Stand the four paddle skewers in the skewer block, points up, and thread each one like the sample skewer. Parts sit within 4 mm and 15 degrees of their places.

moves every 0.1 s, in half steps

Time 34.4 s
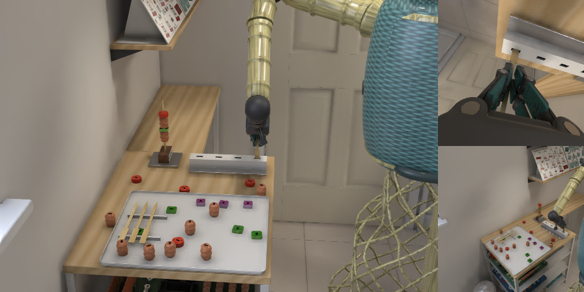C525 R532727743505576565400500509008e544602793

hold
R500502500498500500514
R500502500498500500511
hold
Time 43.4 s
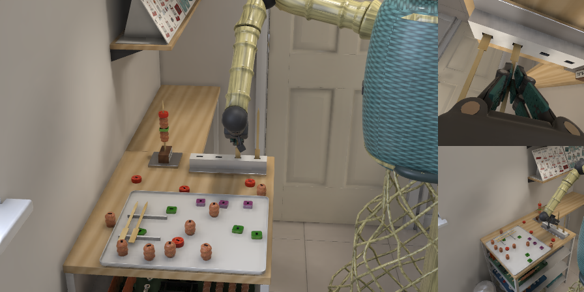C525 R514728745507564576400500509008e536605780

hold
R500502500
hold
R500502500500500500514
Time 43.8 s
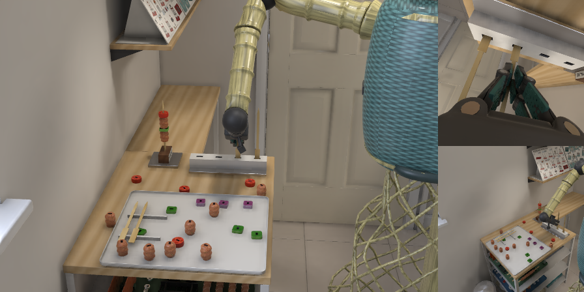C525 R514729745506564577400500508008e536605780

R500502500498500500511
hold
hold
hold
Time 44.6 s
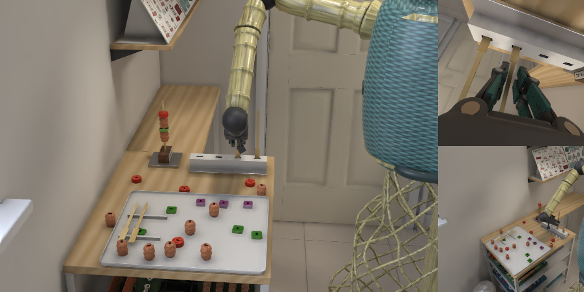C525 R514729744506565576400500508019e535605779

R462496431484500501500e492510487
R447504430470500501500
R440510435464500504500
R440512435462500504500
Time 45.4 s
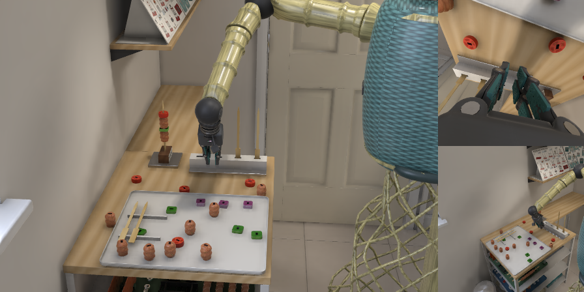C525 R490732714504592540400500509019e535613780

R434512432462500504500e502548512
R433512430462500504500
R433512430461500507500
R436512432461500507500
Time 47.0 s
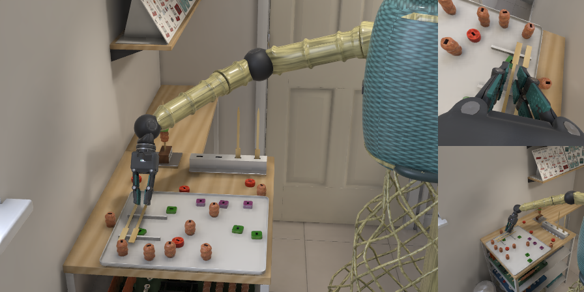C525 R436741657495579439400501509019e533665761

R485502484
R495502495496500501500
R500500500
hold
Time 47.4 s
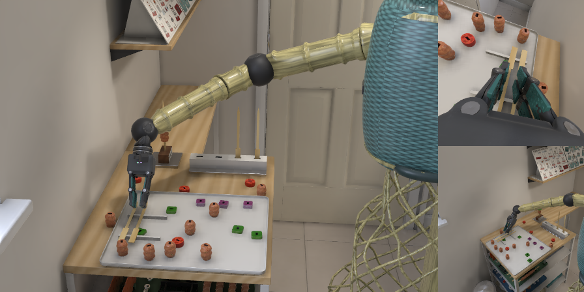C525 R434741655494576436400501510019e533667758

hold
hold
R500516500
R500534500
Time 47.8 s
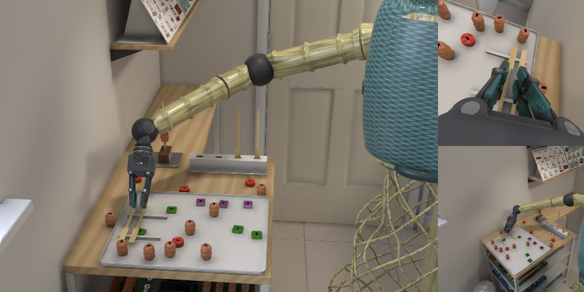C525 R434742655494576436400500510019e533668758

R502548500
R502548500
R500538502502500502500
R500524502
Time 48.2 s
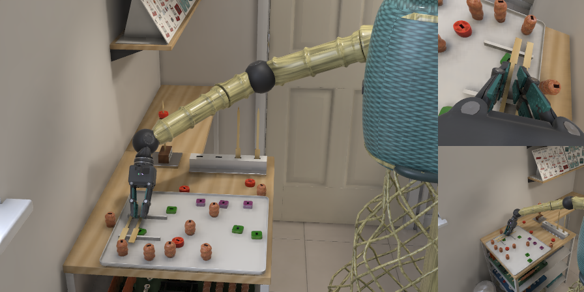C525 R434752655494577436400500509019e534673755

R500512500
hold
hold
R502500500500500500481
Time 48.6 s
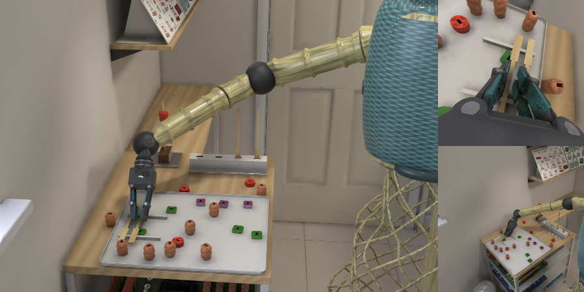C525 R434753655494577436400500509019e534674754

hold
hold
hold
hold
hold
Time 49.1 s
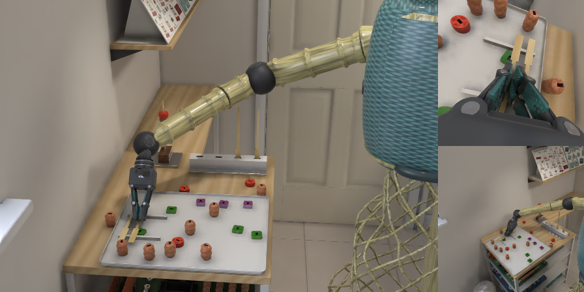C525 R434753655494577436400500509008e534674754

R503472508502500500500
R511444518508500499500
R523428543518500499500
R537428561526500498500
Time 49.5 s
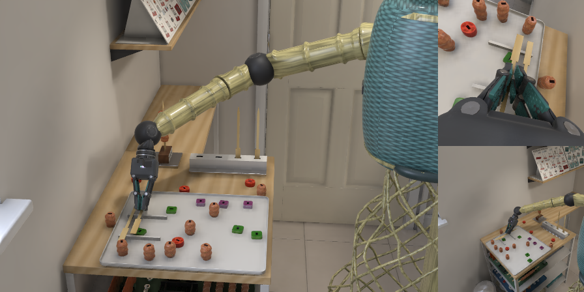C525 R437744660493581442400499510008e533665762

R545436575532500495500
R550446581534498494500
R555452582535498494500
R557456584537500494500
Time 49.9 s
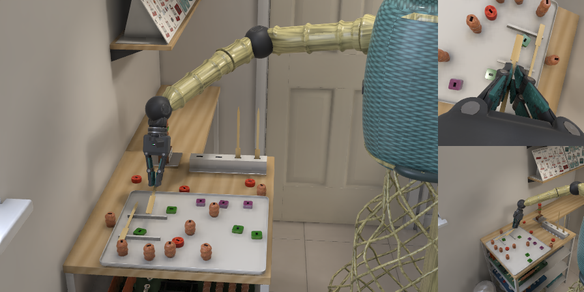C525 R447732676495592462400499510008e534644777

R559458583539500493500
R558462581539498493500
R558464579539498493500
R558466577539500493500e512430520
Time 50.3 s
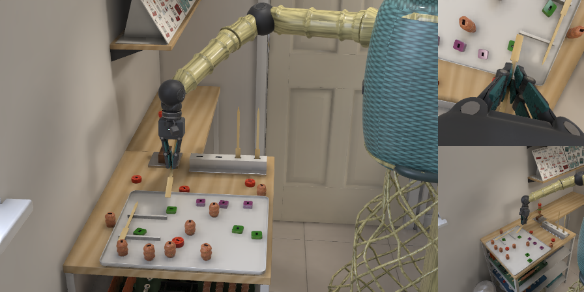C525 R460723694498599489400499509008e536626785

R558468577540500495500e511434514
R559472575539500493500e510440510
R559472571539500493500
R559476571539500493500
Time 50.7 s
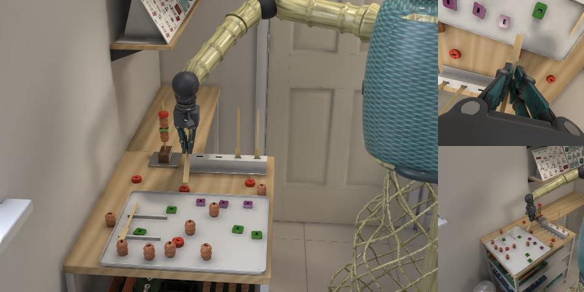C525 R472717710501599516400499509008e539613788

R556480570540500495500
R556482570540500495500
R556484568540500495500
R554488566539502493500
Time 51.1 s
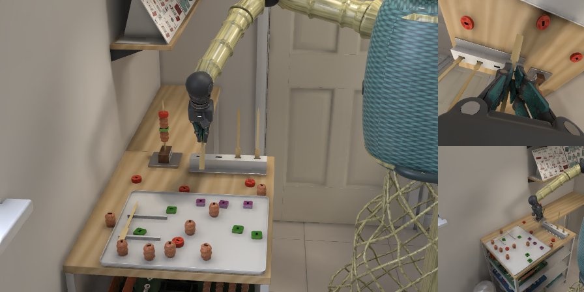C525 R485713725503590543400499509008e541602788

R550496567539502493500e495478485
R546502567540500495500e493488483
R538512567538500496500
R525520565536500496500
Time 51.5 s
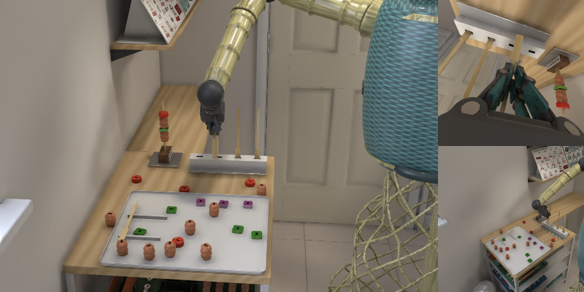C525 R494714740505575566400499509008e540599785

R515520550528500495500
R509516531518500497500
R505508515510500498500
hold
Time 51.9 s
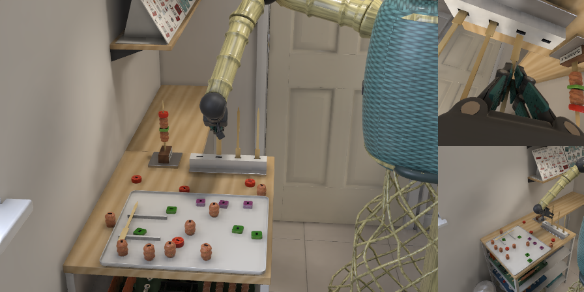C525 R496717748507565576400500509008e538600781

hold
hold
hold
R500510498
R499518496
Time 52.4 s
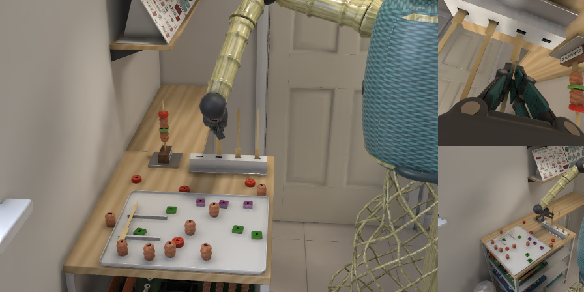C525 R496718747507564576400500509008e537601781

R499522496
R498520498
R500526500
R502534500
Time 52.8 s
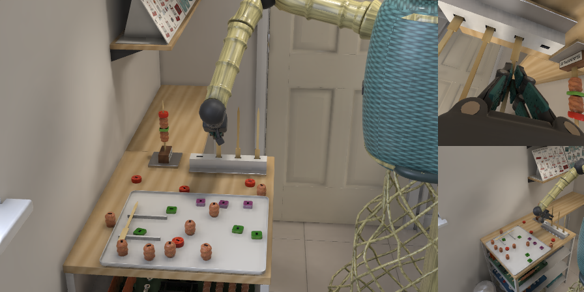C525 R496723747507564576400500509008e536604780

R502536500
R500528500
R500514498500500502500
R500504498
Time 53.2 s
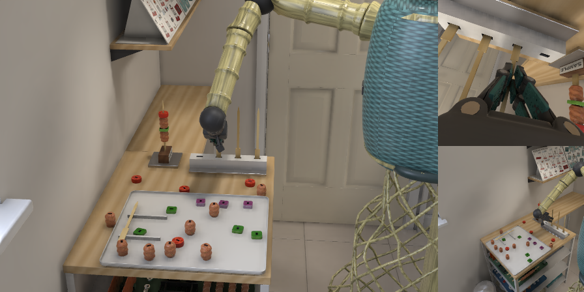C525 R496729747507564577400500509008e534608778

hold
hold
R500502500498500500514
R500502500498500500511
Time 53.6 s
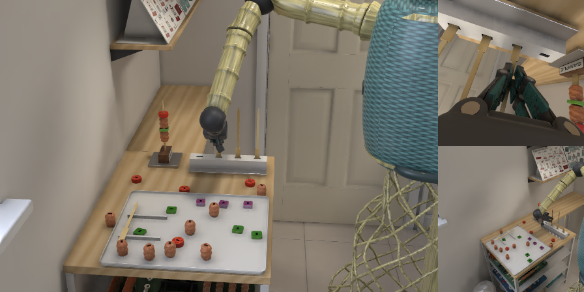C525 R496729747507564577400500509010e534608778

R500502500
hold
hold
hold
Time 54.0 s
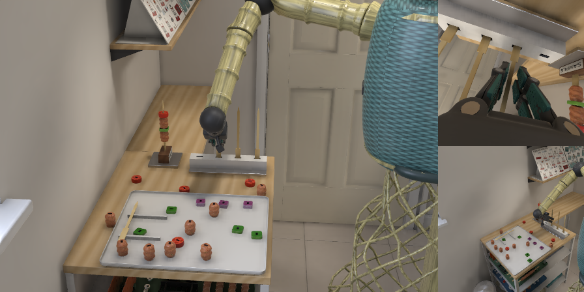C525 R496729747507564576400500509019e534609778

R493494473e494508491
R483492446496500501500e488508478
R466498431484500501500
R453504429470500503500
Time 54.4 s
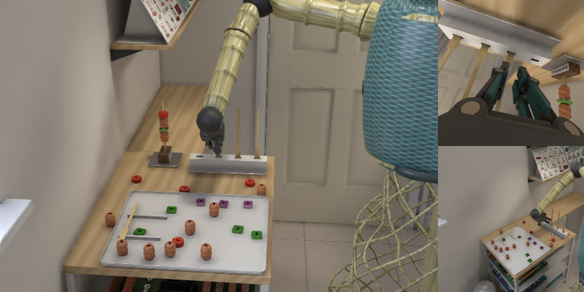C525 R492728738507568573400500509019e533610775

R448510432464500504500
R446510434462500504500
R446512432462500504500
R444510430462500504500
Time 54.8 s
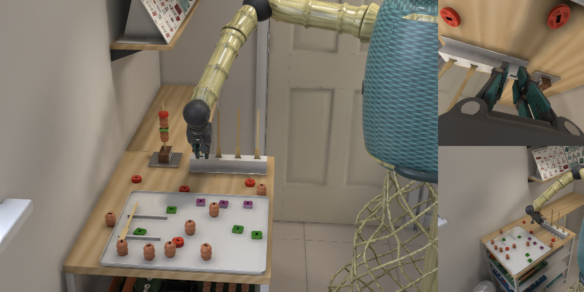C525 R481731723505585552400500509019e532614776

R444512430460500505500
R442512433460498505500
R442512435460498505500e501544508
R442512433462500504500e501550506
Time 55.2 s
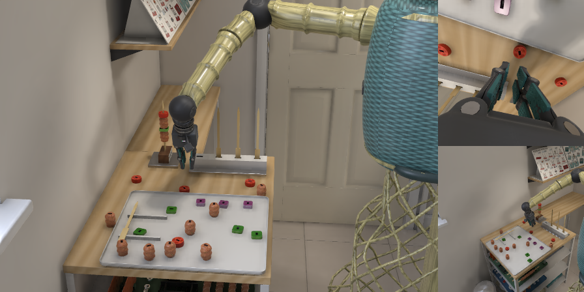C525 R469733708503596527400500509019e532622776

R444512430462500504500
R442510431463500506500
R444512430461500507500
R444512430460500505500
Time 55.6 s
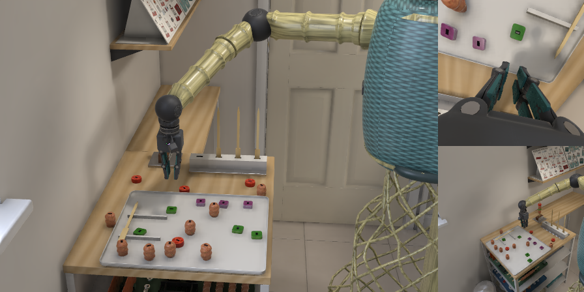C525 R456735693500600500400500509019e532633774

R442512433462500504500
R442510433463500506500
R442510431461500507500
R444510430461502507500
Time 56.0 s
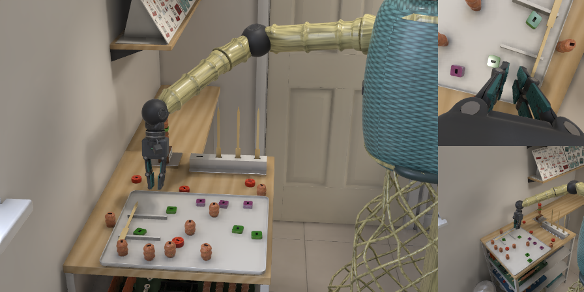C525 R444738678498596472400501509019e531646769

R444512432463502506500
R442512433462500504500
R444510434462500504500
R449510438466502506500
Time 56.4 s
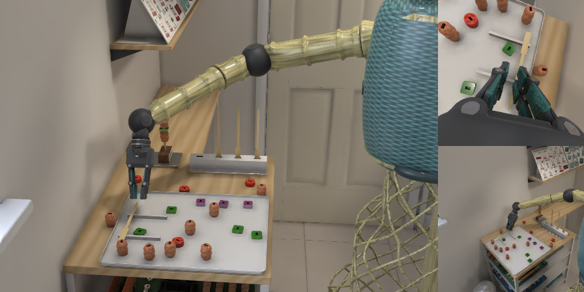C525 R432740663496585447400501509019e531661758

R462508454475502506500
R475506470483502505500
R487502486490500502500
R497502494496500501500
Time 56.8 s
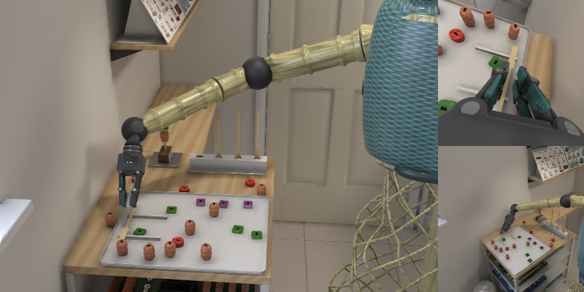C525 R426741656495577436400501509019e531668750

hold
hold
R500528500
R502554502500500502500
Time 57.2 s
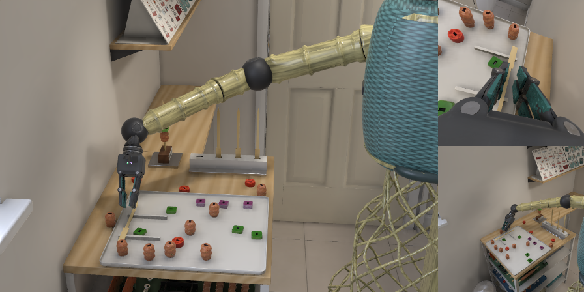C525 R426743656494577436400500510019e531669749

R502560500
R500546502
R502526500
hold
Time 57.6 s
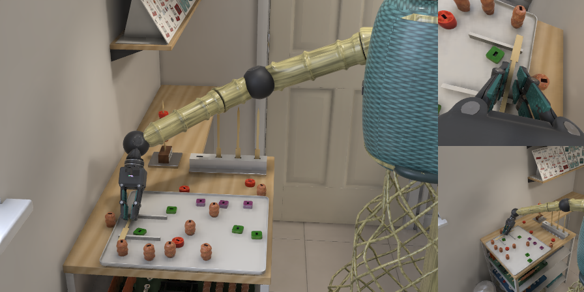C525 R426754656494577436400500509019e532675745

hold
R500498500500502500481
hold
hold
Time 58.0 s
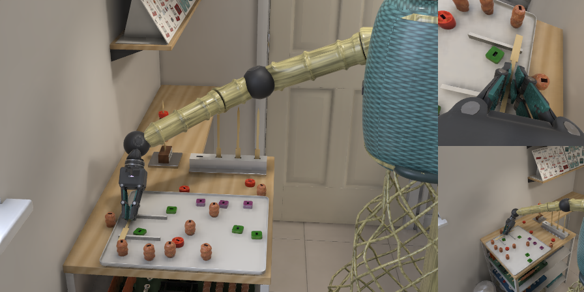C525 R426753656493576436401500510008e532675746

hold
hold
hold
R503472508504500499500
R509444519508500499500
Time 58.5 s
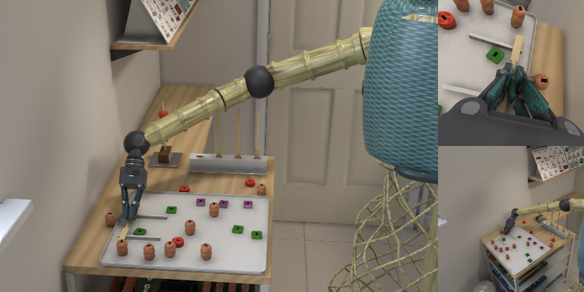C525 R426751656493577437401500510008e532673747

R520428543518498499500
R533430563526498498500
R539434576532500495500
R544444582535500494500
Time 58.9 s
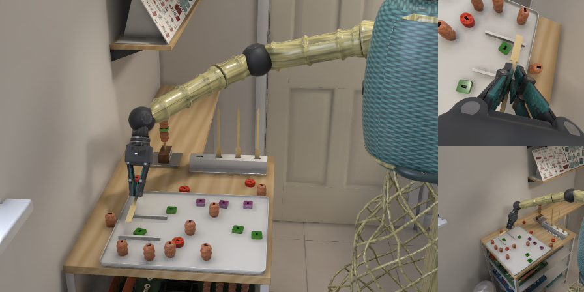C525 R432737669493587451401498510008e531657764

R547452583537498494500
R549456585537498494500
R551460585539500493500
R551462585539500493500
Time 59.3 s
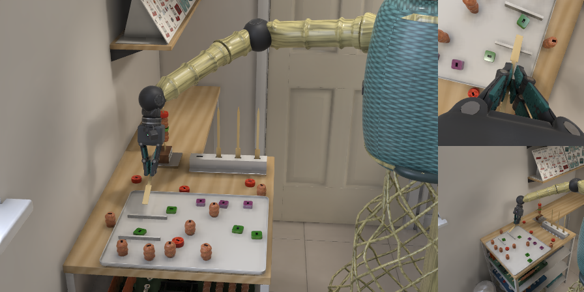C525 R443727686496597476401498510008e532638775

R550464581539500493500
R550468579539500493500
R550470577539500493500
R549472575537500494500
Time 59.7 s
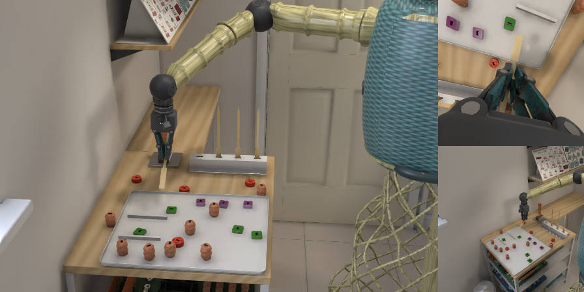C525 R453720704499600504400499509008e535622781

R549474573537500494500e508448509
R549476571539500493500e507454505
R549478571539500493500
R546482569540500495500
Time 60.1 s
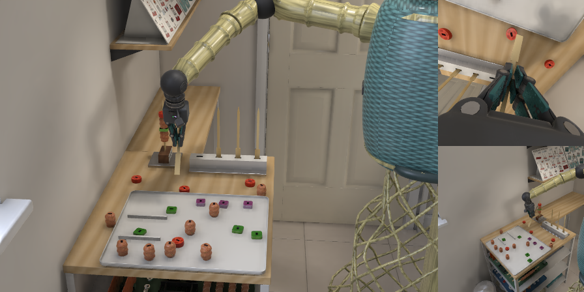C525 R464715719502595530400499509008e536612783

R546486567540500495500
R546490567540500495500
R542496568540502495500
R538504567537502494500
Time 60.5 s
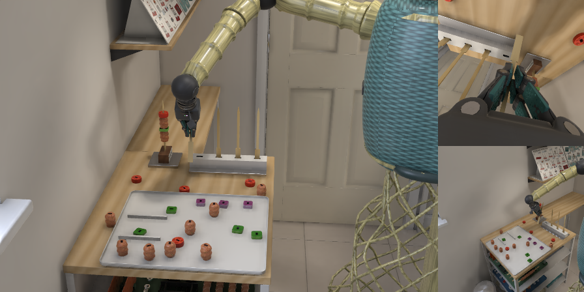C525 R473713734504583556400499509008e537604782

R530512566537500494500
R523520561536500496500e489510482
R514522546528500497500e489516484
R508518533518500497500
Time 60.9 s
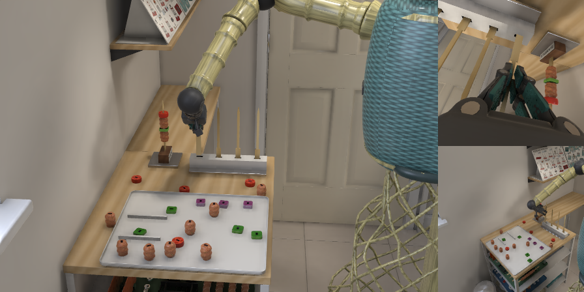C525 R478716747506567574400500509008e535605778

R503508516510500498500
hold
hold
hold
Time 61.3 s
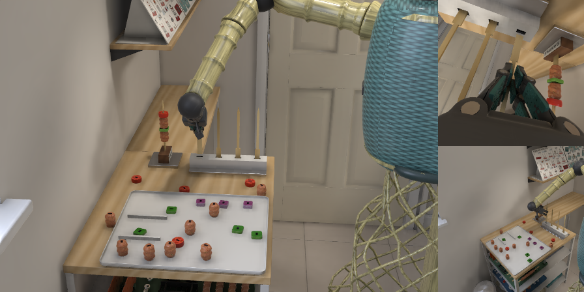C525 R478717749507564577400500509008e534606777

R500508500
R500518498498500500500
R500522498
R500522498
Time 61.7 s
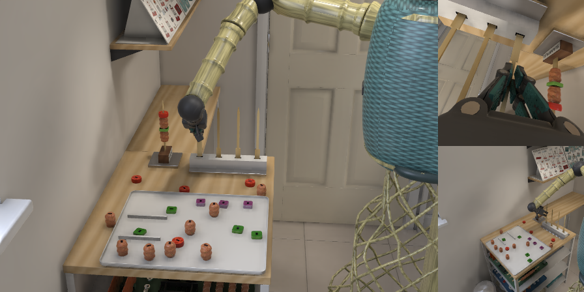C525 R478720749507565576400500509008e534607777

R500528500
R500534500
R500532500
R500526500
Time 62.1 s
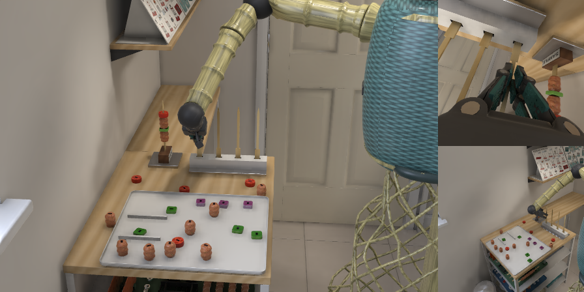C525 R478727749507565576400500509008e533612775

R502516500
hold
hold
hold
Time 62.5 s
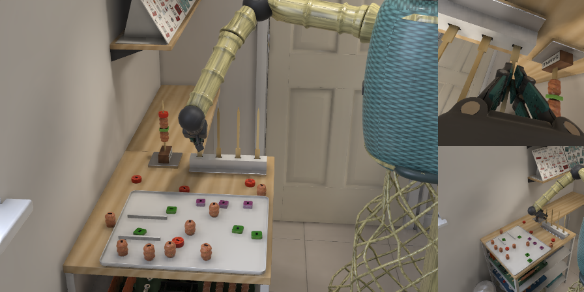C525 R478729749506564576400500509008e532613775

R500500500500500500514
R500500500500500500511
hold
hold
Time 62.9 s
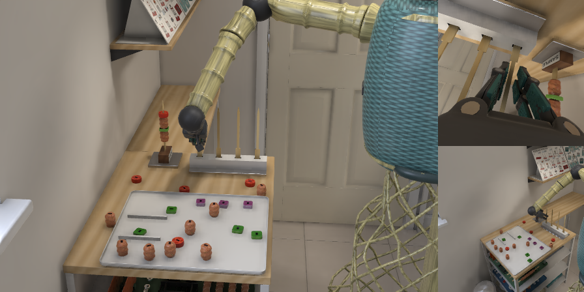C525 R478729749506564576400500509019e532613775

hold
hold
R497488470
R496476438498502500504
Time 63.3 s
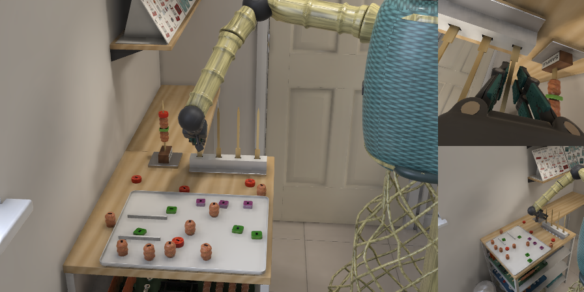C525 R478728747506565576400500509019e532613774

R499478409492502503500
R503488396483504507500e490506477
R504498392473506509500
R505504396467510510500
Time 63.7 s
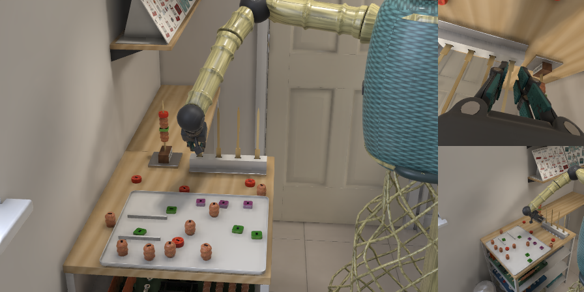C525 R478725725506573568401497512023e529613768

R507510395464510512500
R506512391464510512505
R508512391464510512500
R508514391464510512503e501530506
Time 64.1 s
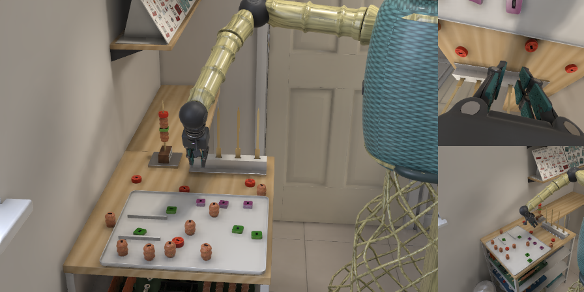C525 R480727702503589546402492520028e529617767

R508514391462508513500e501536508
R508514391462508513503
R508514391462510513500
R510516391462510513500
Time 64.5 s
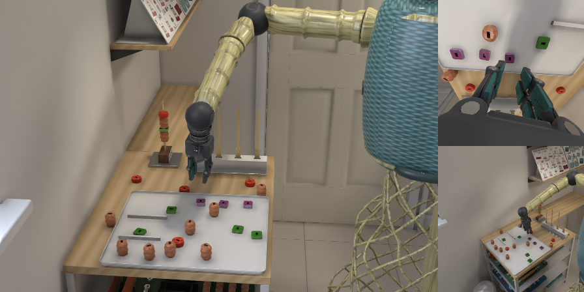C525 R482730678497598521405491529033e528625766

R506514391462510515500e499548496
R506514391462510515505e499550492
R508514391462510513500e501554492
R507512389462508513500e500554488
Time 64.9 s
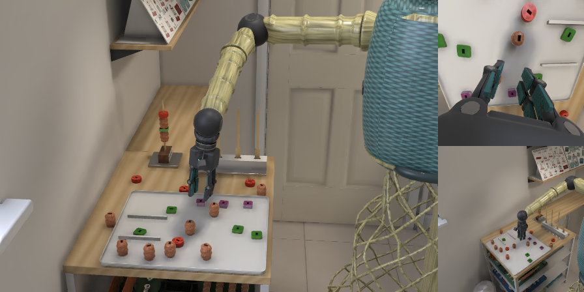C525 R483733655488599495408491539038e528635764

R507514389462508515500e499554482
R509514389462510515505e501562480
R508512391462510513500e505570481
R508512391462508513500e506574477
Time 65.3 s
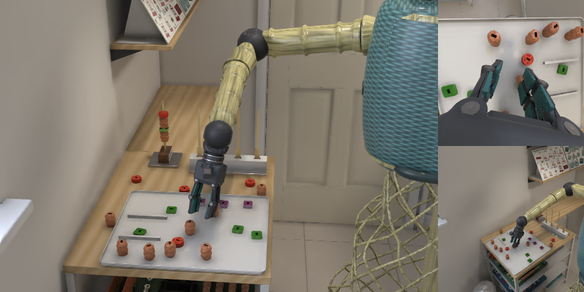C525 R485736631478593470412494547043e528647759

R507512395464508514500e507574470
R506510402466508514503e511578472
R505508422473508511500
R506508450481506507500
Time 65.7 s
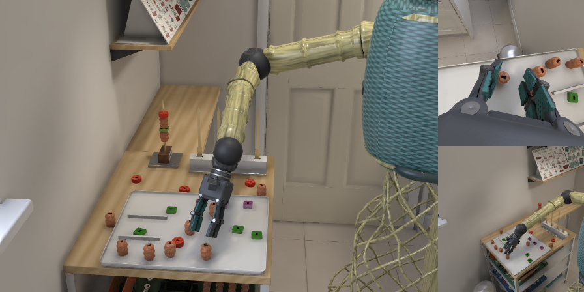C525 R486738611469582452415499553046e529662752

R502502475489502504500
hold
hold
hold
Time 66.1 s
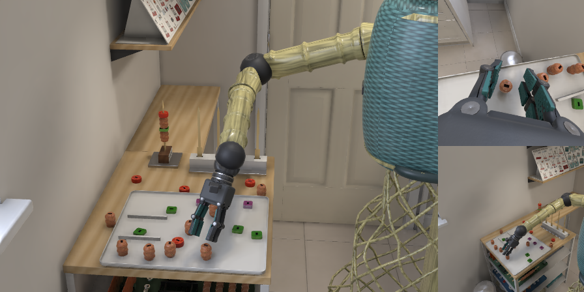C525 R487738608467579448416500554046e530665752

R500526502
R500548502
R500550502
R500538500
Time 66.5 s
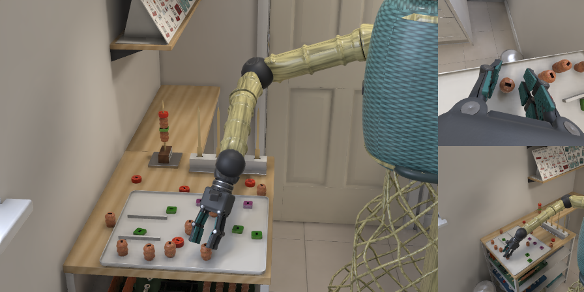C525 R487746608467579448416500554046e531669751

R502522500
hold
hold
R500500500500500502477
